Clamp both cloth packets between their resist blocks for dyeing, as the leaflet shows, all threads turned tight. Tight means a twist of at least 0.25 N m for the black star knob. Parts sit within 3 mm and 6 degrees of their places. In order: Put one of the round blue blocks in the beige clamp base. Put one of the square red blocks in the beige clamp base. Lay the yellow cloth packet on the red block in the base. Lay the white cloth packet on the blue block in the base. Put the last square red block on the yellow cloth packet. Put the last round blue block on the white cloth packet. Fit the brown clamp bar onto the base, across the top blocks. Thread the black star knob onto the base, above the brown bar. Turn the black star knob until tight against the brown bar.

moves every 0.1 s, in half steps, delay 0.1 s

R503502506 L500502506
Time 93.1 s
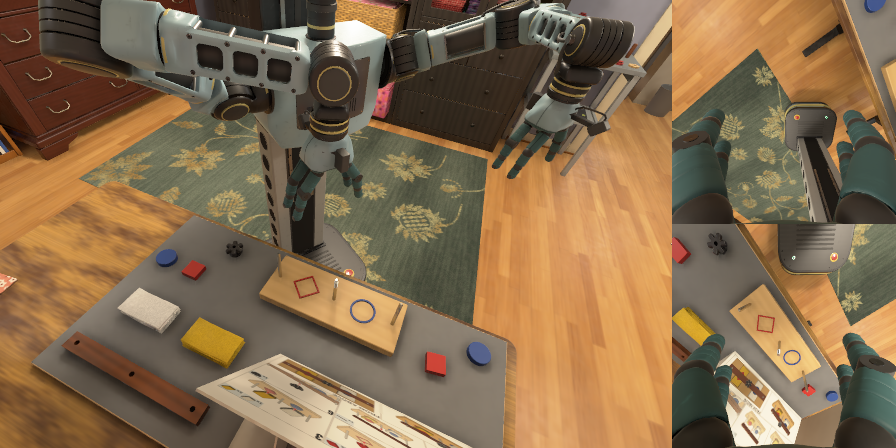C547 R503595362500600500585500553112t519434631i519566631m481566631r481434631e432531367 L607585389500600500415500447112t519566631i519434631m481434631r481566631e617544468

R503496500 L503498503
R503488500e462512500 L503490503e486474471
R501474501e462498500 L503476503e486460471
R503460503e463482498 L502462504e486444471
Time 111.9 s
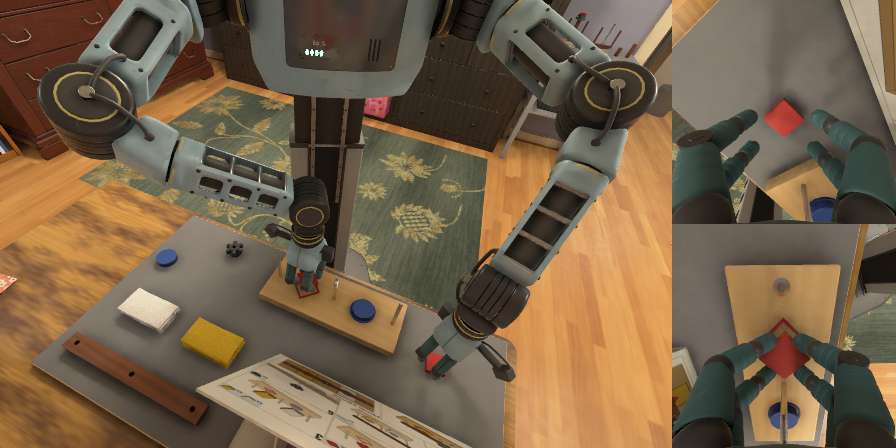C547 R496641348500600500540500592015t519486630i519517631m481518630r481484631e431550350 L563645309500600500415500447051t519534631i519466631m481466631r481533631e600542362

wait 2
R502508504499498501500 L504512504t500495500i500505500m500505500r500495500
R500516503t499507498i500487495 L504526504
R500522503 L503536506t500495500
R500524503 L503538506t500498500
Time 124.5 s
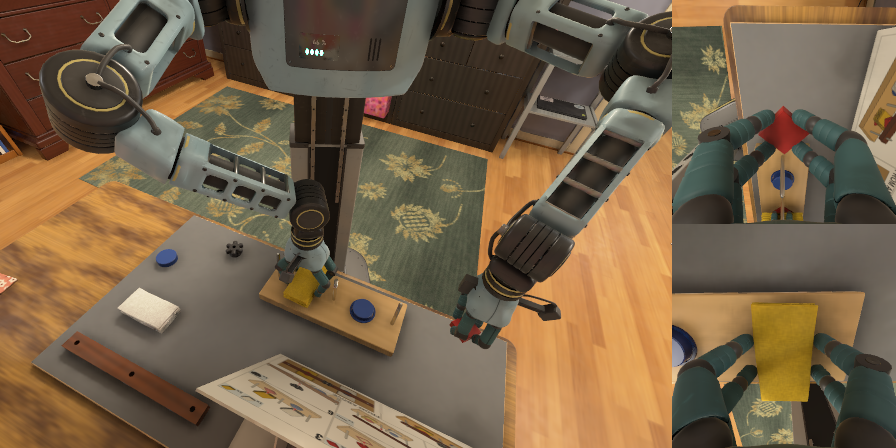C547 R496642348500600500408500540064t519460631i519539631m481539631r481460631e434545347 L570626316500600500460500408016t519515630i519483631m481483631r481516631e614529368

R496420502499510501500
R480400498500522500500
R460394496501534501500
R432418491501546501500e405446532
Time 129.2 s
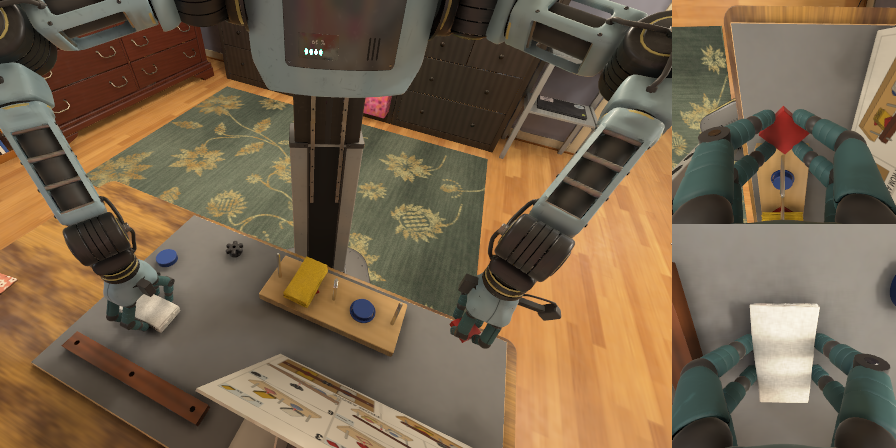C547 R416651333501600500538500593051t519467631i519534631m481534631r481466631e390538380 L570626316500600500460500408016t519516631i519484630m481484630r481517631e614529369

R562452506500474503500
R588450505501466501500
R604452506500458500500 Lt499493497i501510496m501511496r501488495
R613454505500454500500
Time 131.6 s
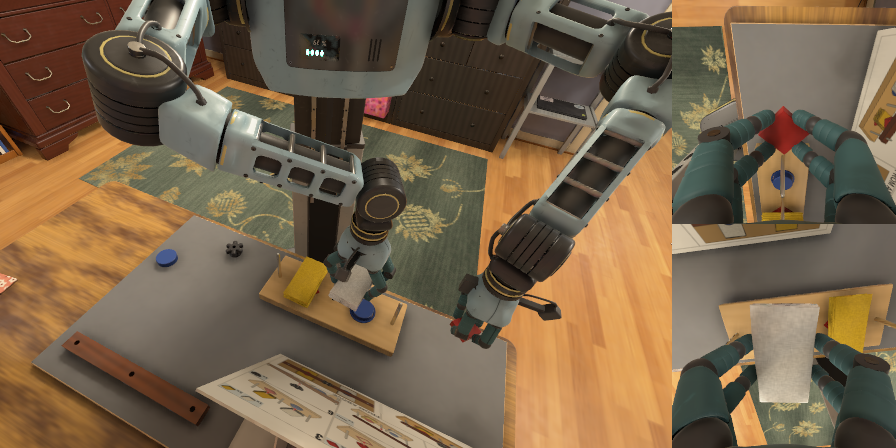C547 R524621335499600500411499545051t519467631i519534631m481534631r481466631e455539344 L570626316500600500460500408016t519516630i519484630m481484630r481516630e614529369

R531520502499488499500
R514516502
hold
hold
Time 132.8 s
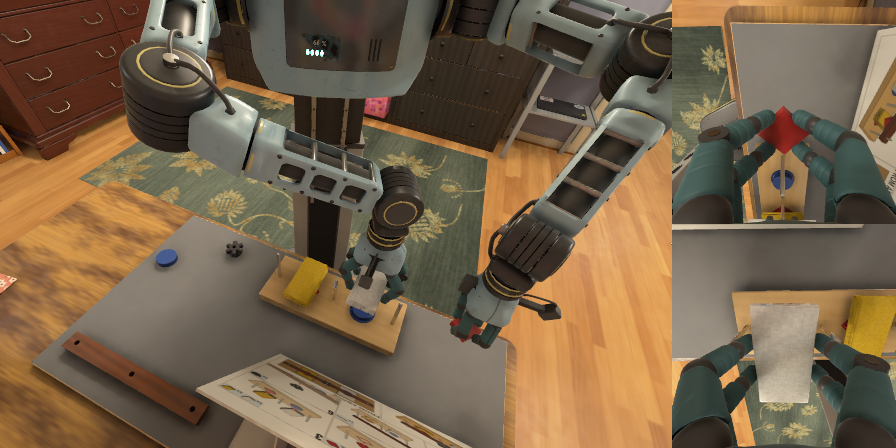C547 R527624334500600500408500540051t519467631i519534631m481534631r481466631e459541345 L570626316500600500460500408016t519516630i519484630m481484630r481516630e614529369

R502518504
R500538506500498500500
R499562504
R500578503
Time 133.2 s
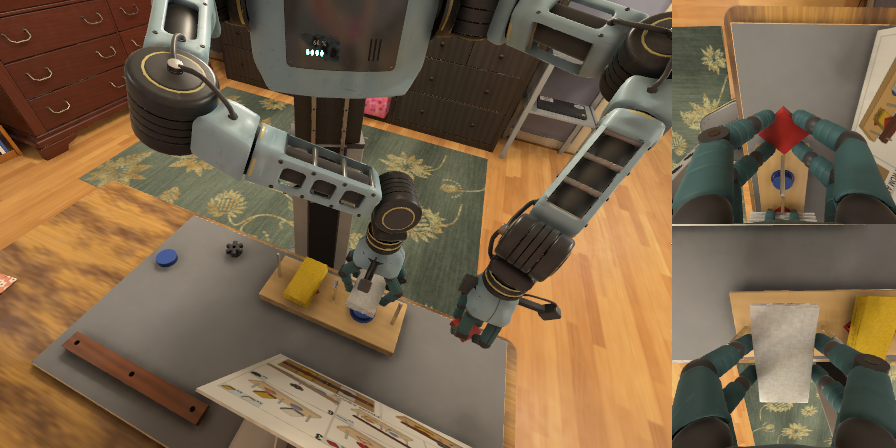C547 R527629335500600500408500540051t519467631i519534631m481534631r481466631e460543346 L570626316500600500460500408016t519516630i519484630m481484630r481516630e614529369

R502582504
R502574504
R500558503
R501538501
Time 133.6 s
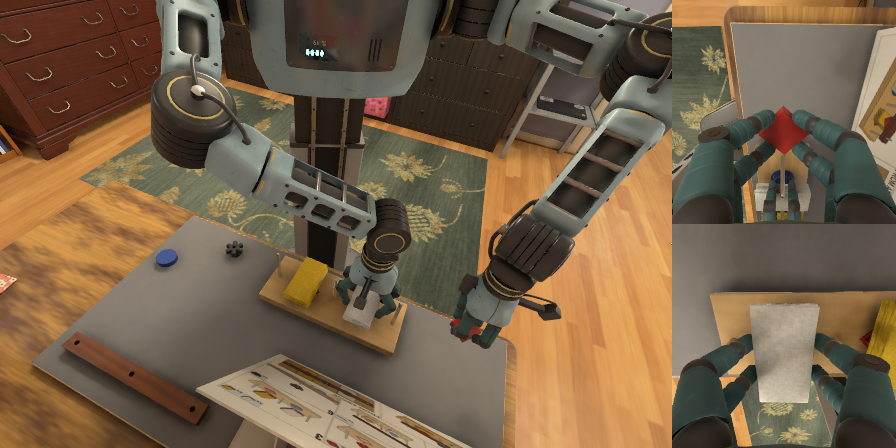C547 R527641334500600500408500539051t519467631i519534631m481534631r481466631e463550348 L570626316500600500460500408016t519516630i519484630m481484630r481516630e614529369

R500522503
R502510504
hold
hold
R502502504t500506500i500490499m500491499r500509499
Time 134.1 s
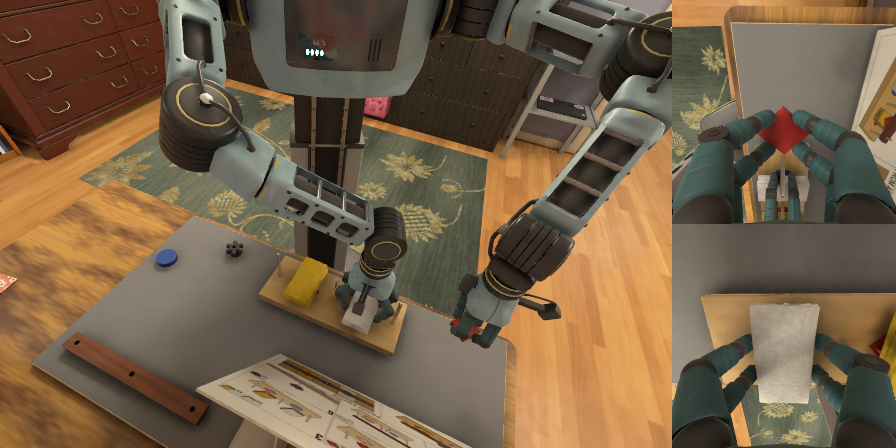C547 R527644334500600500408500540052t519467631i519535631m481534631r481466631e463552349 L570626316500600500460500408016t519516630i519484630m481484630r481516630e614529368

Rt500502500i500497500m500497500r500503500
R502498504t500499500i500501500m500501500r500499500
R502494504t500497500i500503500m500503500r500497500
R502484504t500495500i500505500m500505500r500495500
R500468503t500491500i500508500m500508500r500492500 L502498504
R499440504t500494500i500505500m500506500r500494500 L490490510
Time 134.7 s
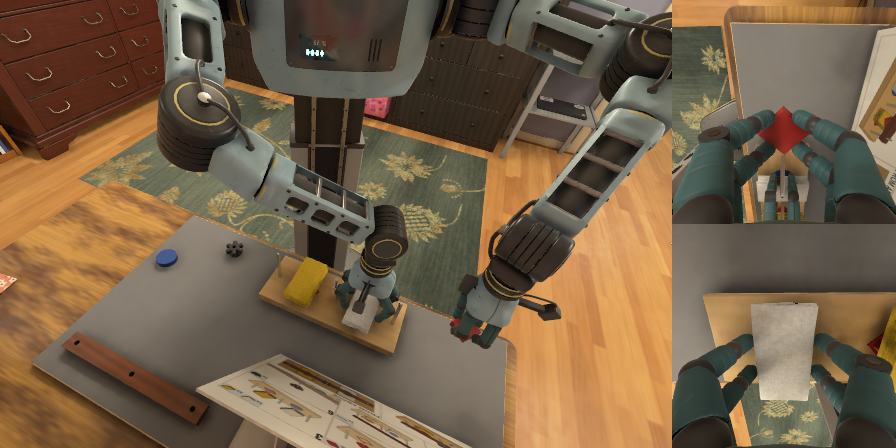C547 R527641335500600500408500539061t519462631i519539631m481538631r481462631e462550348 L570626316500600500460500408016t519516630i519484630m481484630r481516630e614529369

R492414506500498500500e464448477 L474480516
R473392511500496500500 L444476530
R450386519501492501500 L418480541500502500500
R420400527501490501500 L394486552
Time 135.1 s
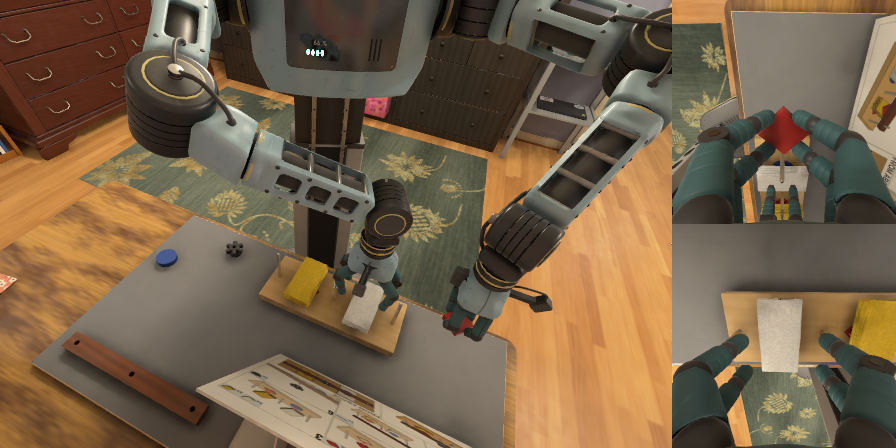C547 R523626336501600499407501538067t519458631i519542631m481542631r481458631e455540344 L562623319500600499460499408016t519516630i519484630m481484630r481516630e612527367

R395422533501488501500 L382490556
R377450538501486501500 L376494559
R368474541500486503500 L375498561e408512447
R364494543500486503500 L375500561501502501500e396510447
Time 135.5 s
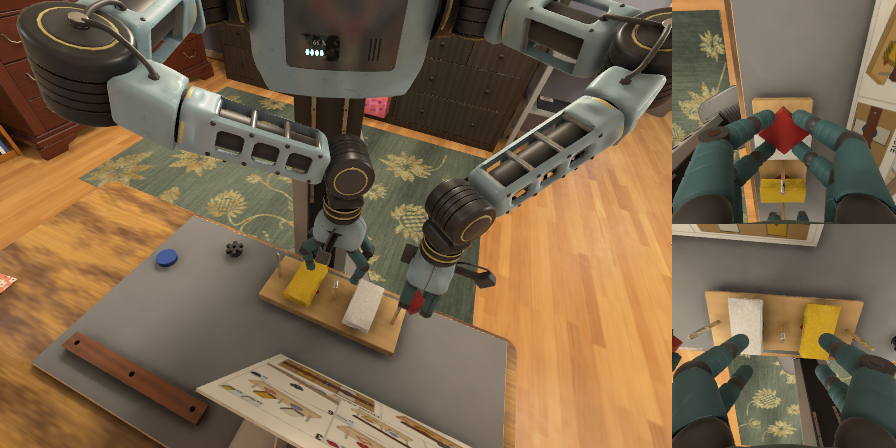C547 R504615341501600499405501531067t519458631i519542631m481542631r481458631e435532345 L541621328501600499459500409016t519516630i519484630m481484630r481516630e603527361

R363508544502486504500 L373502562e389514451
R363520544503486503500 L375504561e384522457
R364528546503486503500 L375508561
R366534544501486501500 L375514561
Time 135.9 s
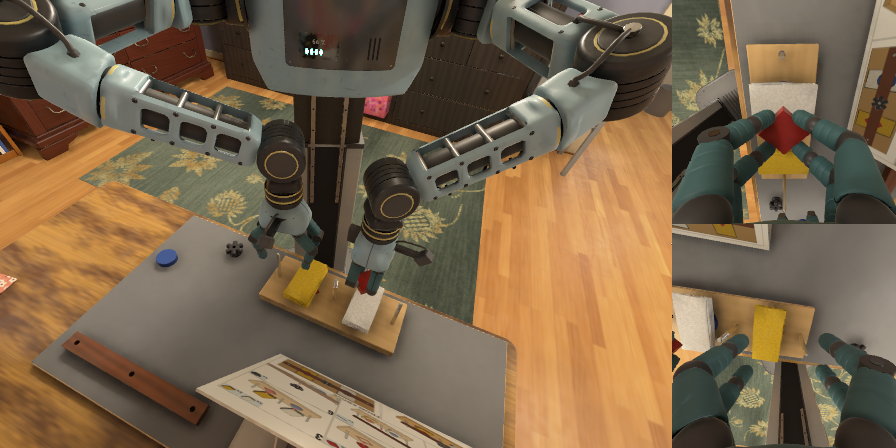C547 R481617347501600499403501523067t519458631i519542631m481542631r481458631e414529353 L520622337500600500459500409016t519516630i519484630m481484630r481516630e587528354

R367538546501486501500 L378518561500502500500
R369542547501486501500e381524627 L392528555
R369544547500486503500e394528639 L411534546
R369544544500486503500e409522647 L442540530
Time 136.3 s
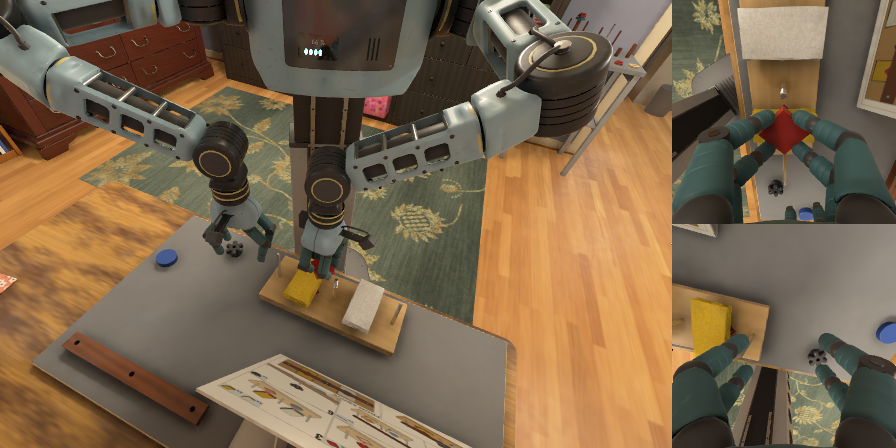C547 R459623354501600500401501515067t519458631i519542631m481542631r481458631e395532372 L500626346501600501458501409016t519516630i519484630m481484630r481516630e570534352

R367546543500486503500 L469538518
R370546543500486503500 L490528510
R370548543500486503500
R371552541500486503500
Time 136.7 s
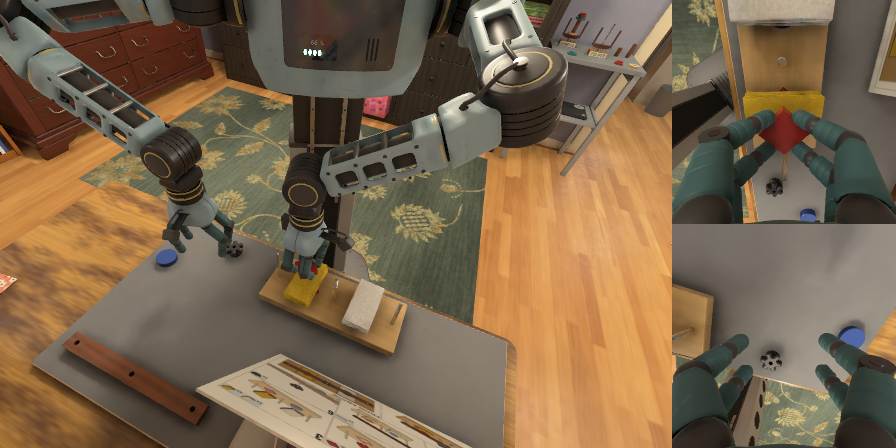C547 R436631360501600500400501507067t519458631i519542631m481542631r481458631e384532396 L496630348501600500458501409016t519516630i519484630m481484630r481516630e565538352

R374554541500486503500
R385554538500488503500
R403552533500490503500 L504502501
R433548525499492501500
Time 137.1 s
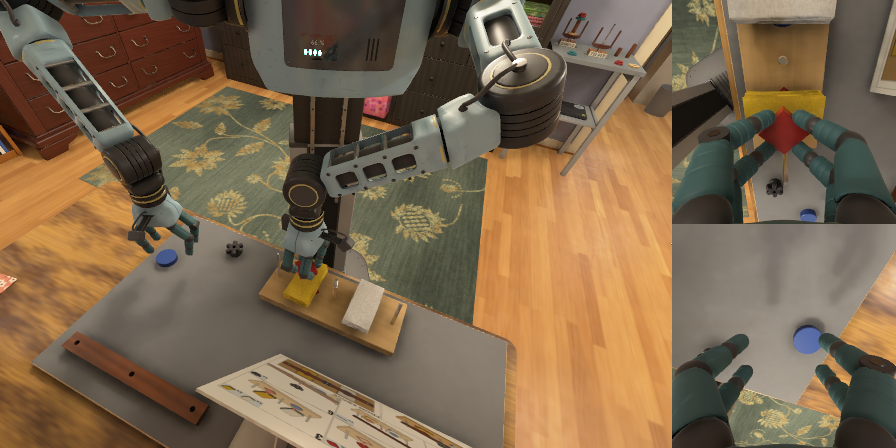C547 R416640366500600500400500500067t519458631i519542631m481542631r481458631e382530409 L496631348500600500458500409016t519516630i519484630m481484630r481516630e565538352

R461542515
R483528509
hold
R503504506501500501500
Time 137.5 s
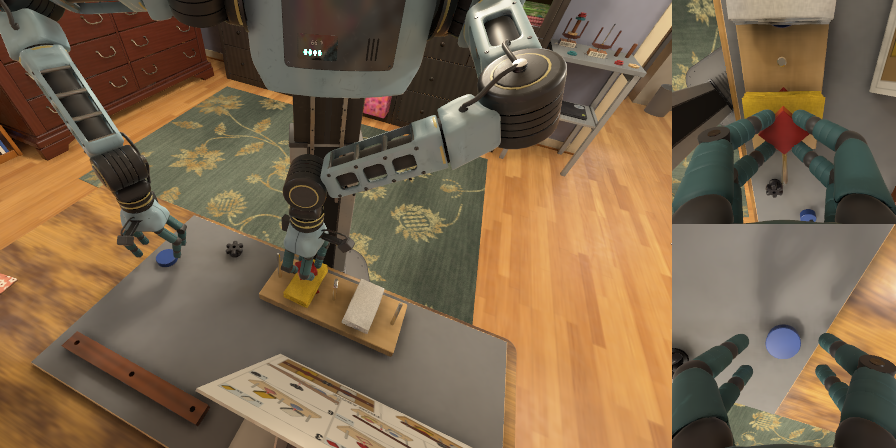C547 R411645367500600499400500498067t519458631i519542631m481542631r481458631e382530409 L496631348500600500458501409016t519516630i519484630m481484630r481516630e565538352

hold
hold
hold
R504514504t500511500i500489500m500489500r500511500 L504510504499502501500
R506528505t500503500i500495500m500495500r500505500 L504520504
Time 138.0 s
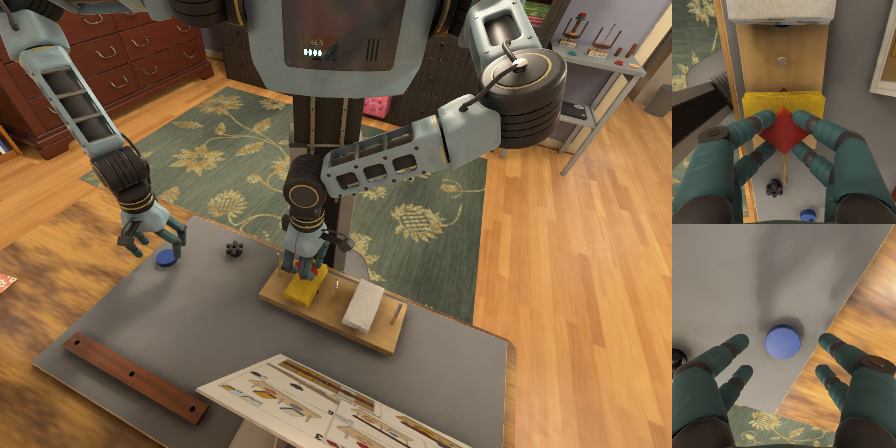C547 R411645367500600500400500498067t519458631i519542631m481542631r481458631e382530408 L496631348500600500458500409016t519516630i519484630m481484630r481516630e565538352

R504538507t500504500r500503500 L504530504
R506538505t500505500i500495500m500495500r500505500 L504532501
R504532507t500505500 L503532503
R504524507t500505500 L504528504
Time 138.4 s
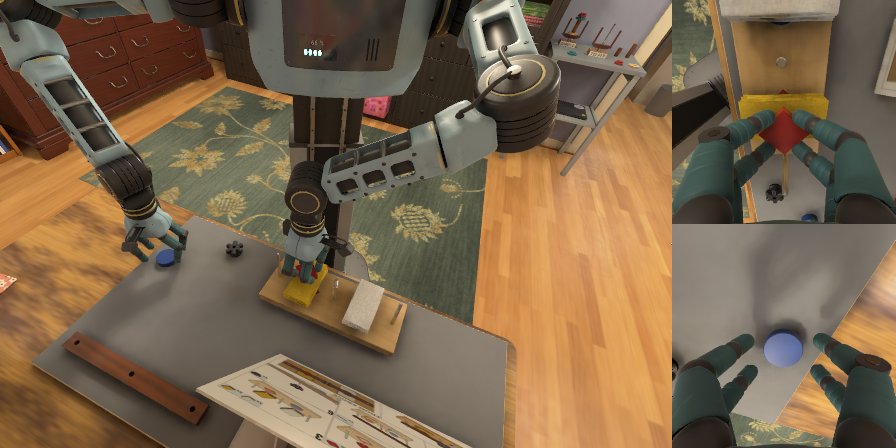C547 R411651367500600500400500498053t519466631i519535631m481535631r481465631e383533402 L496635348500600500457500410016t519516630i519484630m481484630r481516630e564541353

R504514507i500496499m500496499r500504499 L504518504
Rt500506499i500491498m500491498r500509498
Rt500501500i500499500m500499500r500501500
Rt500499500
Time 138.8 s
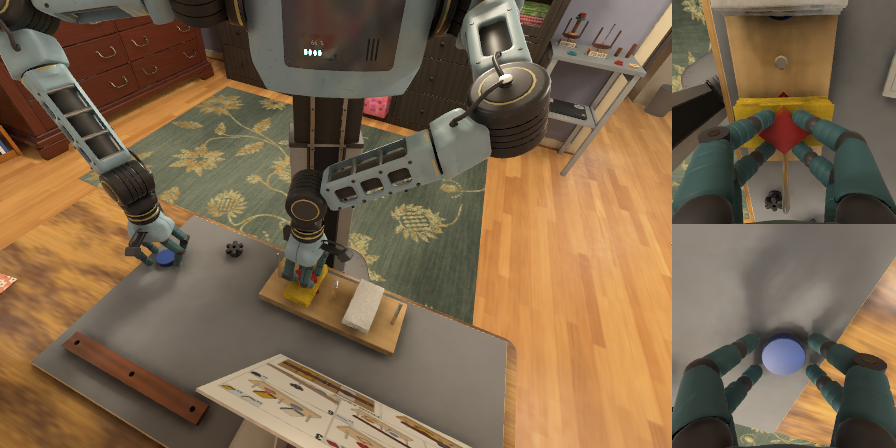C547 R411653367500600500400500498041t519471631i519528630m481529630r481471630e383533401 L496638348500600500457500410016t519516630i519484630m481484630r481516630e564542353

hold
hold
Rt500512500i500488500m500488500r500512500 Lt500497499i500505498m500506498r500494498
Rt500512500 Lt500501500i500501500m500501500r500501500
Rt500512500i500488500m500488500r500512500 Lt500502500i500498500m500498500r500502500
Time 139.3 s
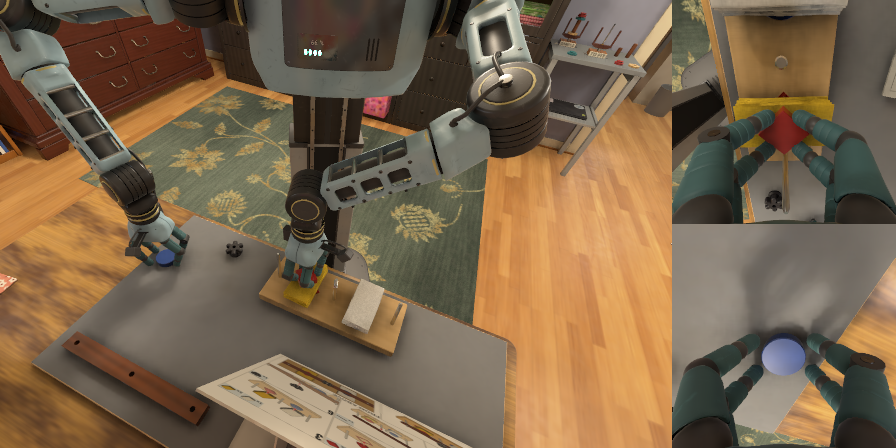C547 R411653367500600500400500498036t519474631i519526631m481526631r481474631e383533401 L496638348500600500457500410016t519516630i519483630m481483631r481517630e564542353

Rt500503499i500495498m500495498r500505498 Lt500504500i500496500m500496500r500504500
Rt500504498i500491497m500491497r500509497 Lt500511500i500489500m500489500r500510500
Rt500507497i500487495m500487495r500513495 Lt500517500i500483500m500483500r500516500
Lt500513500i500488500m500487500r500512500
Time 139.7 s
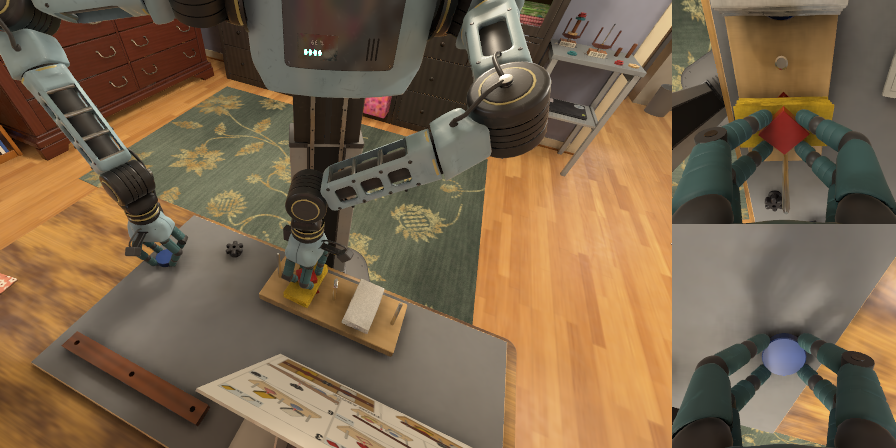C547 R411653367500600500400500498026t519479631i519521631m481521631r481479631e383533401 L496638348500600500457500410030t519523631i519477631m481477631r481523631e564542353

Lt500506500m500493500r500507500
Lm500499500
hold
R504496507 L503492503
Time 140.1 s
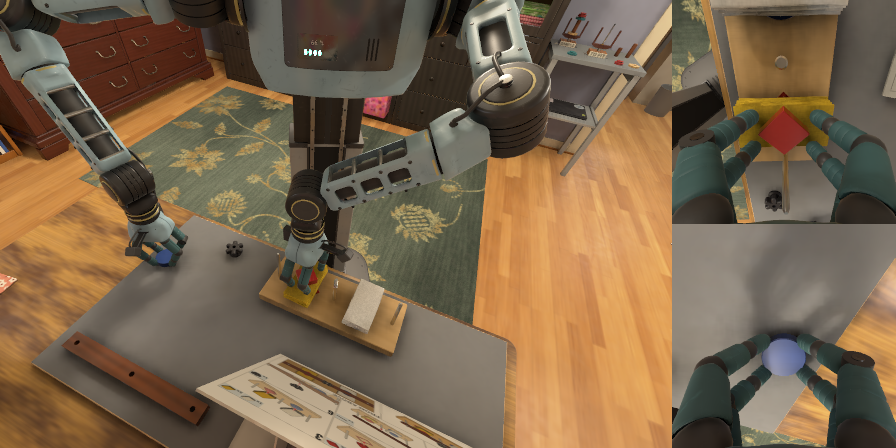C547 R411653367500600500400500498025t519479630i519520631m481521631r481479631e383533401 L496638348500600500457500410049t519532631i519468631m481468631r481532631e564542353

R506486505 L503476503
R510468501500498500500 L520462496
R521448495500494500500 L550456484502500504500
R543436483500490500500 L585460467504500507500
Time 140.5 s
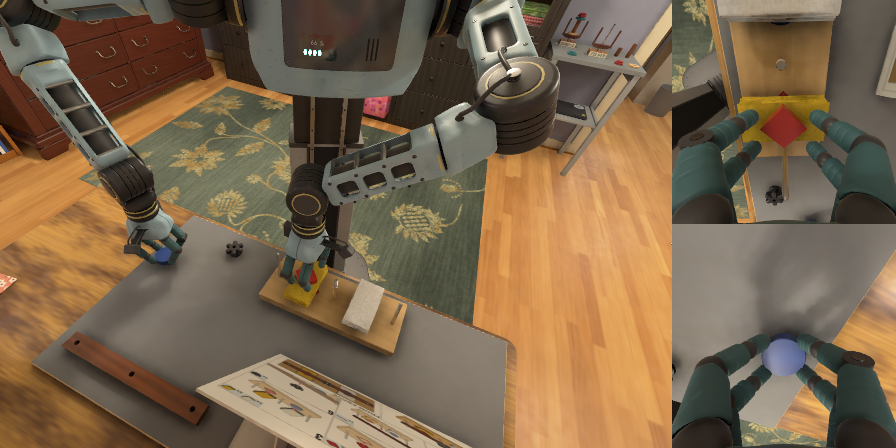C547 R412648367500600500400500497025t519479630i519520631m481521631r481479631e382532404 L498633347499600500457500410049t519532631i519468631m481468631r481532631e568539352

R571432468500486500500 L614468454505498510500
R593438453500482500500 L633478446506498511500
R608450443501480501500 L638484443506498511500
R614462439501478501500 L640488444506498511500
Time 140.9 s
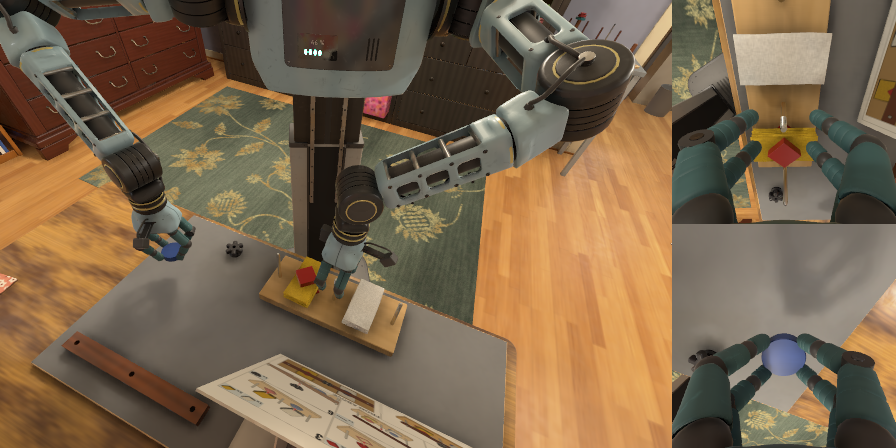C547 R425638360500600500401500488025t519479630i519520631m481521631r481479631e383532400 L518628338493600503458500409049t519532631i519468631m481468631r481532631e589534355

R618472438500478500500 L640490444505498510500
R621478441500478500500 L640492444505498510500
R624480443500478500500 L640492444505498510500e564498537
R627482446500478500500 L640492444505498513500e549500532
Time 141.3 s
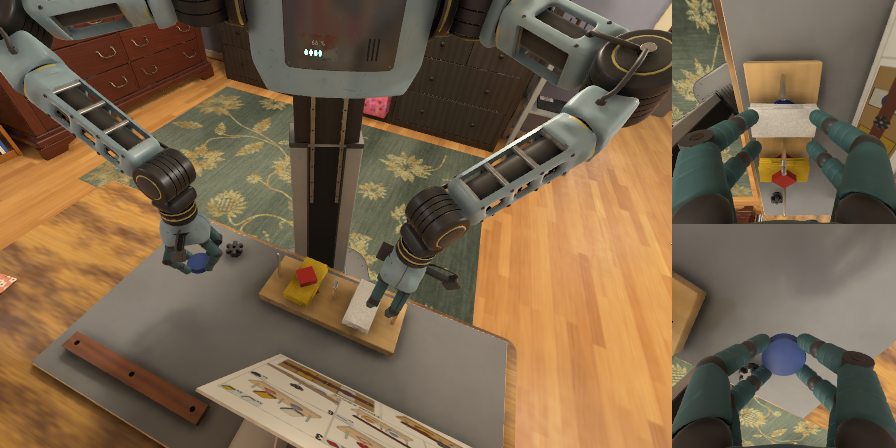C547 R444633349499600500403499475025t519479630i519520631m481521631r481479631e390536381 L540626329486599506459500409049t519532631i519468631m481468631r481532631e607533363

R628482450499478499500 L640492444505500513500e539508531
R630482457500478497500 L634492447505500510500e525514523
R632480464500478497500 L620494453505500510500e512516514
R633480471500480500500 L598496466
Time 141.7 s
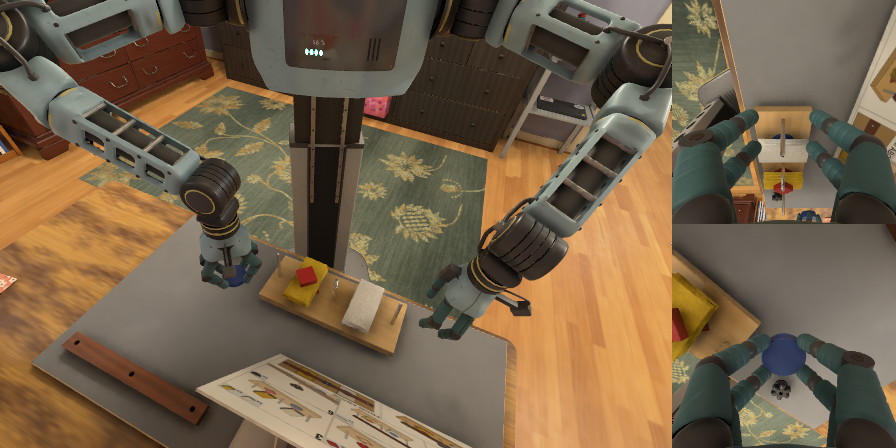C547 R466630340500600500407500463025t519479630i519520631m481521631r481479631e403539364 L562625319479597509460500409049t519532631i519468631m481468631r481532631e616533371

R635480476500478500500 L574498473503500506500
R635480481499478499500 L548498484
R635482487499478499500
R636482493499478499500 L511500500
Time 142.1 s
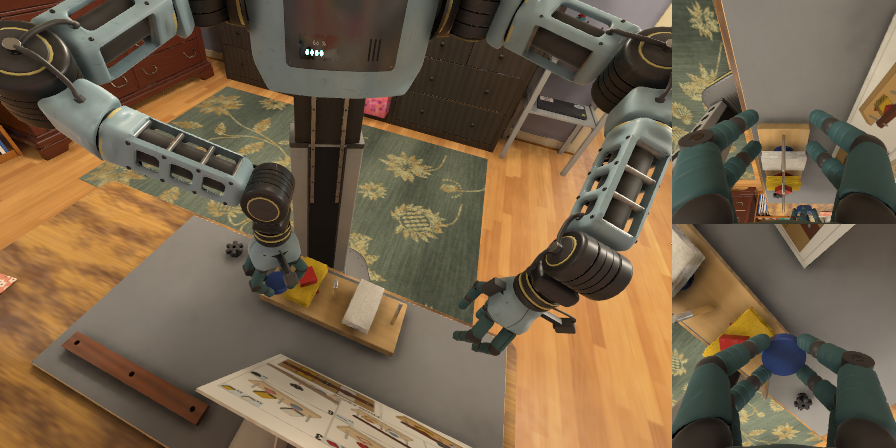C547 R488627336499600500412500452025t519479630i519520631m481521631r481479631e421542352 L572624315476597511460500408049t519532631i519468631m481468631r481532631e617534373

R639484495499478499500
R639488498500478500500
R640494499500480500500
R630506501499480499500
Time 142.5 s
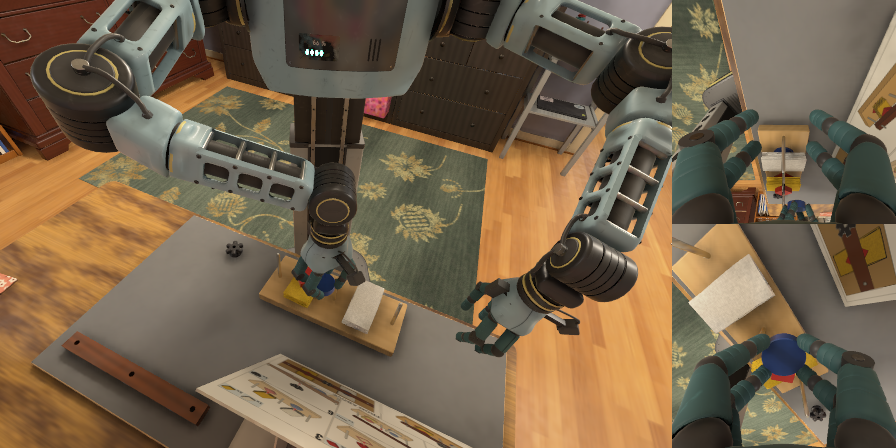C547 R510625335499600500419499441025t519479630i519520631m481521631r481479631e442544346 L572624315477597511460500409049t519532631i519468631m481468631r481532631e617534373

R615520500500482497500
R584532501500486497500
R551538501499492499500
R523534502499496499500
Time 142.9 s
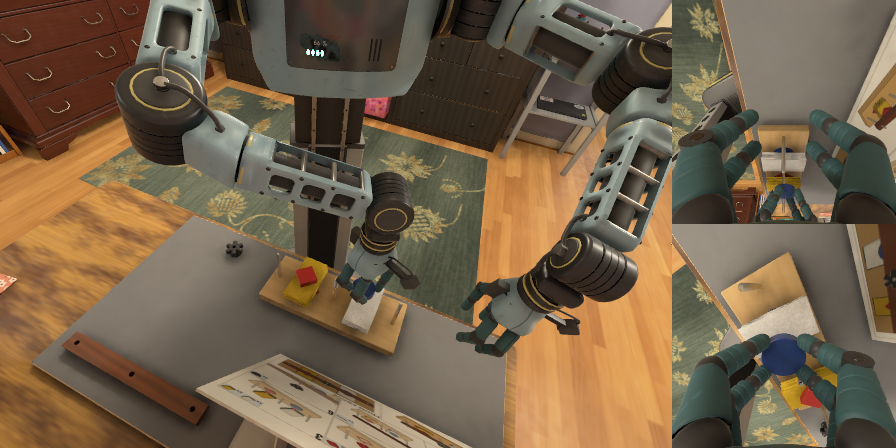C547 R527628335499600501425500434025t519479630i519520631m481521631r481479631e457548347 L572624315477597511460500409049t519532631i519468631m481468631r481532631e617534373

R507522501
hold
hold
hold
